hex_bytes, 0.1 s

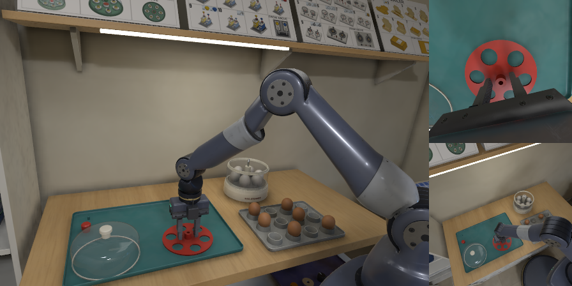R -47 518 723, 0 100 0, 93 0 36, 40. Base. Camera 540, 2 29 96, 100 -7 0

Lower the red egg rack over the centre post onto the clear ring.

800800800800800800FC3800800800
